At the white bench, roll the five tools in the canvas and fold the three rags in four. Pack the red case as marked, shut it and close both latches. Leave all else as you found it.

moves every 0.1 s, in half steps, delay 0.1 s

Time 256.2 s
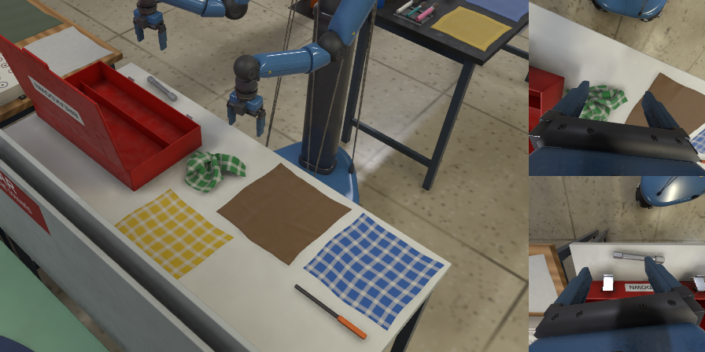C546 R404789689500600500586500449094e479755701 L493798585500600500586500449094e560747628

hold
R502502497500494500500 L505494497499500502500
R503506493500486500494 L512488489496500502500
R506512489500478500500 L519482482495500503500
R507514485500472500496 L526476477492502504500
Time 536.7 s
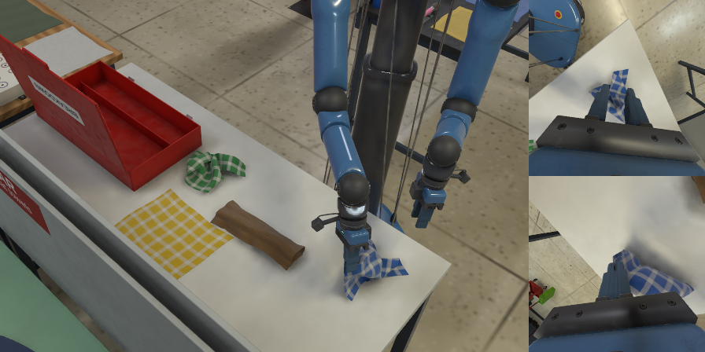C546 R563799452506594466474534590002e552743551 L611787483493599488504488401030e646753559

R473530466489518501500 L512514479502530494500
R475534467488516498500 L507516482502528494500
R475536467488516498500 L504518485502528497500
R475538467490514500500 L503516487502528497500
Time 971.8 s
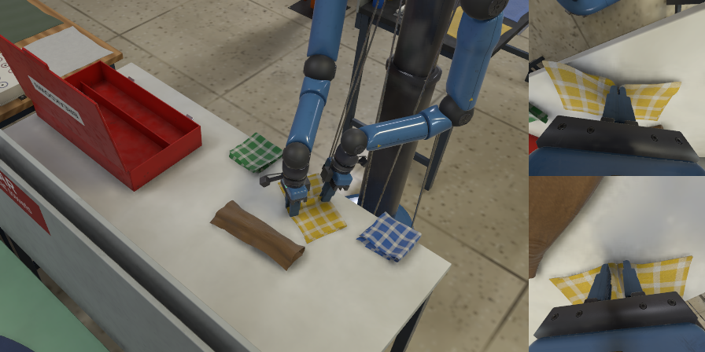C546 R530826524501600500468500595024e549749599 L555822533474596492530500405003e645755562

hold
R502504501
hold
R500506503500500500494
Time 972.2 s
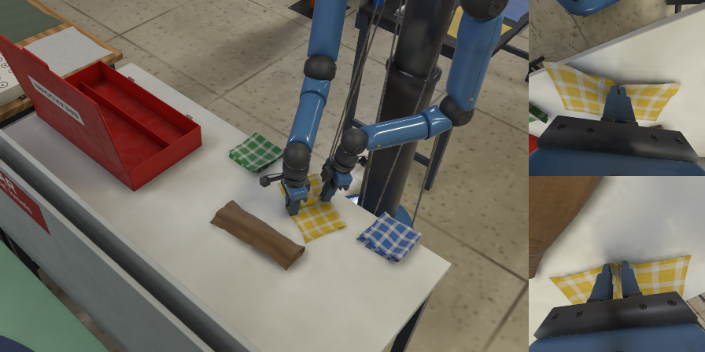C546 R530826524500600500468500595019e549749599 L555822533474596492530500405003e645755562

hold
R500506503
hold
R500506503501500498496
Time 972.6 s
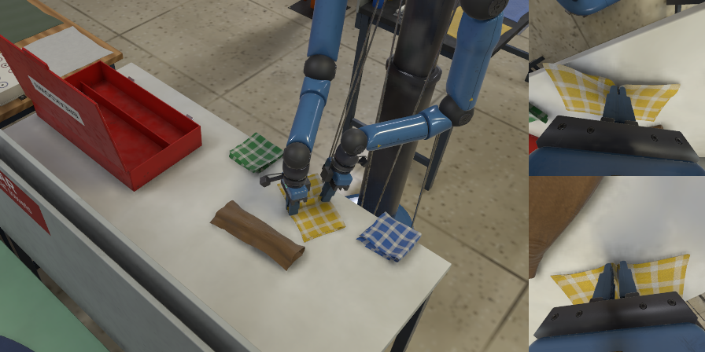C546 R530826524500600500468500595013e549749599 L555822533474596492530500405003e645755562

hold
hold
hold
R502506501500500500496
hold
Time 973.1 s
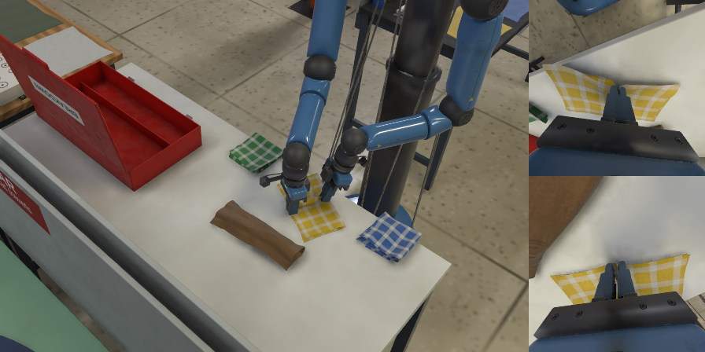C546 R530826524501600500468500595010e549749599 L555822533474596492530500405003e645755562

R500506503500500500503
hold
R500506503500500500495
hold
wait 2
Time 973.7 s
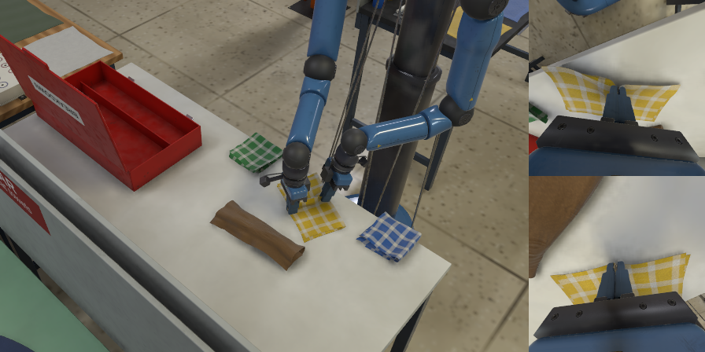C546 R530826524500600500468500595005e549749599 L555822533474596492530500405003e645755562

hold
R500508500
hold
R500506503
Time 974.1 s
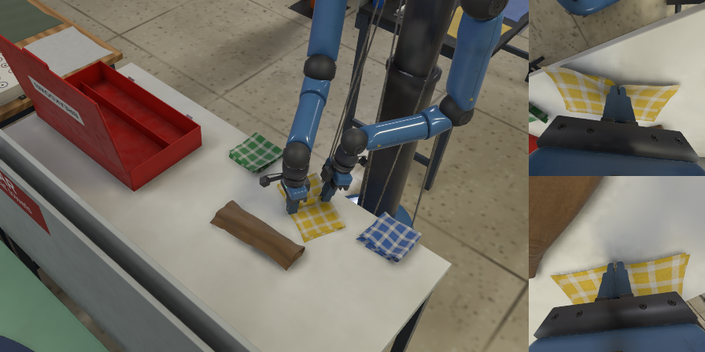C546 R530826524500600500468500595004e549749599 L555822533474596492530500405003e645755562

hold
hold
R500498503 L498494499500500497500
R500490503501502498500 L498488499501500493500
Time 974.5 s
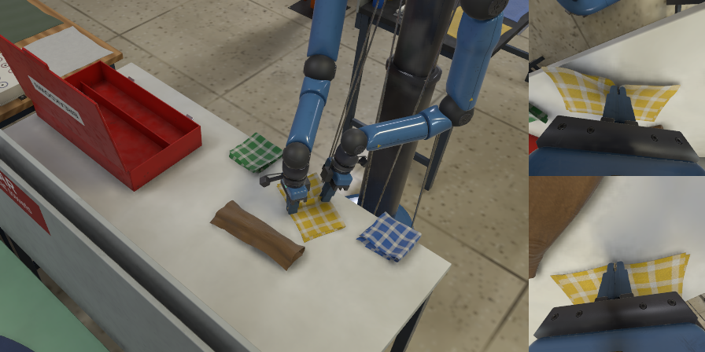C546 R530826524501600500468500595004e549749599 L555822533474596492530500405003e645755562

R499480502 L498482499502500491500
R499474502498502499500 L500480500500502490500
R500472503498502499500 L500478500500502490500
R500470503500502497500 L500478500500500490500
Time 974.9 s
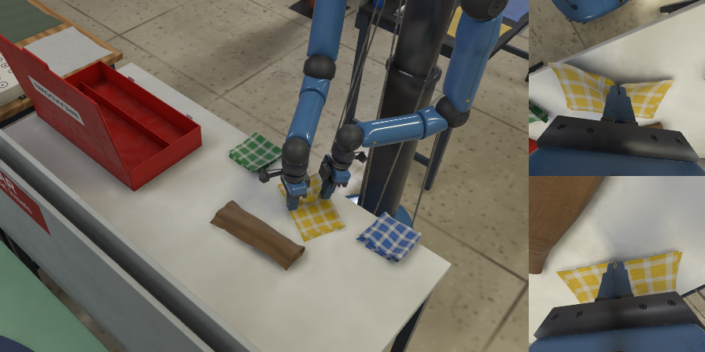C546 R530822525502600499469501595004e549749601 L555818533481598493529499404003e643755561

R500472503500502497500 L501478498500500490500
R500474500 L501478498500500490500
R500478500498502499500 L498482499502500491500
R500484500 L498488499501500493500
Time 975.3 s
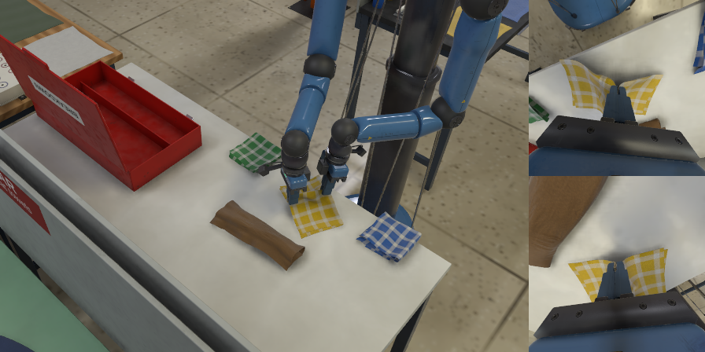C546 R530815525503600499470502596004e549750602 L555813532488599493529497404003e639755560

R502492501
hold
hold
hold
R496488502498508499500 L498490496497508500500
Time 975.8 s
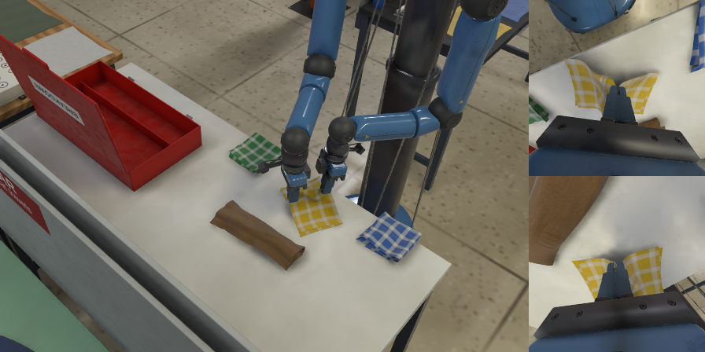C546 R530814525503600498471502596004e549750603 L555812532490599493529497404003e637755559

R492476504496516499500 L496478492496516499500
R491468508493522499500 L494468488493522499500
R490462510491526498500 L491462485492528501500
R488458508491530498500 L491462485490530500500
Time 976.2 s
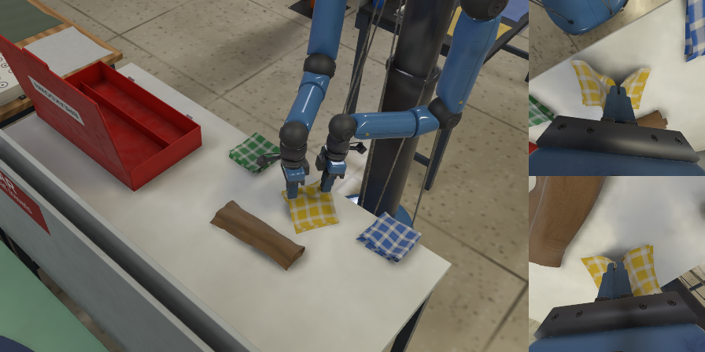C546 R528809526503600495481506598004e549751606 L554808530489599491519493402003e636755559

R488458508491530498500 L491462485491528498500
R488462508491528498500 L491462485493528499500
R488466508493528499500 L489466481492530501500
R489476504493530502500 L485478480492530501500
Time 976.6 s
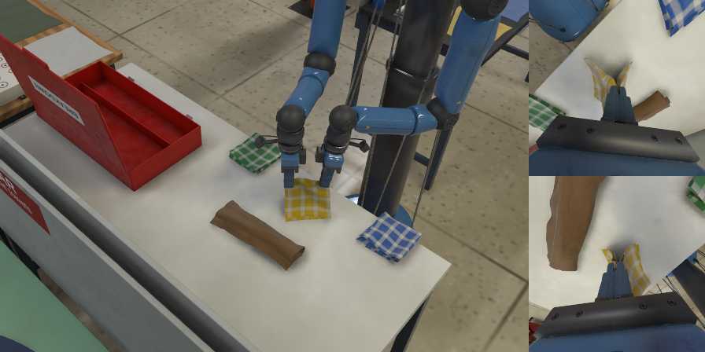C546 R526800528503599487504513599004e550752611 L552799527487598488497487401003e634755558

R490486503493530502500 L483488479494530501500
R490492503494530501500 L482490478494530501500
R490492503496530502500 L482490478493530502500
R490490503495530503500 L482490478495530503500
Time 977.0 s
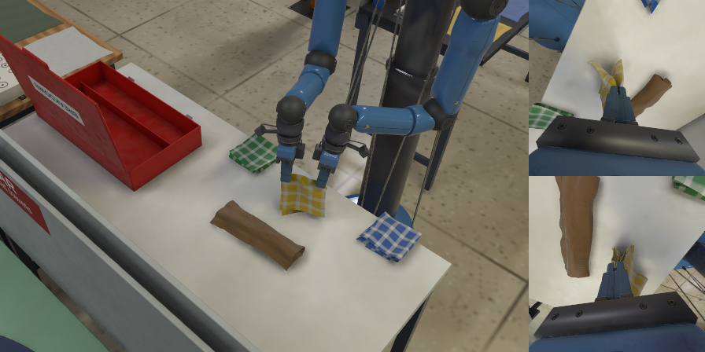C546 R523796529498598482526518595004e551753614 L548795522483598486474482405003e631755557

R490490503493530502500 L482490478495528503500
R491492505494530501500 L481490479493528502500
R492492504496528502500 L481490479493530502500
R493494502496528502500 L482494481496528502500
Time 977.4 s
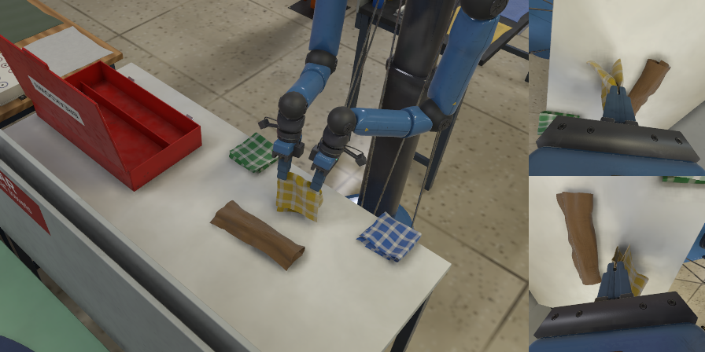C546 R521794529492597479547522585004e551753616 L544793517478597486453477414002e628755556

R496496502499526502500 L485498483499526502500
R499500502499520502500 L488500486500522500500
R500502500499516502500 L492502488500516500500
R500500500500510500500
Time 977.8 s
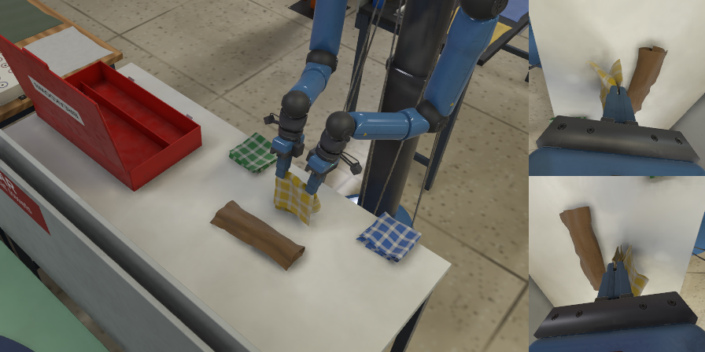C546 R520794530487597479562525575004e552754617 L540793513475596489438475426002e625754554

hold
hold
hold
L500498500500502500500
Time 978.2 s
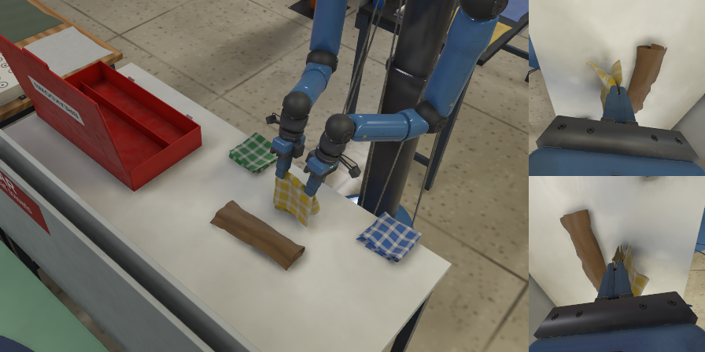C546 R520794530486597480565525572004e552754616 L540793513475596490435475428002e625754553

R500500500
hold
hold
hold
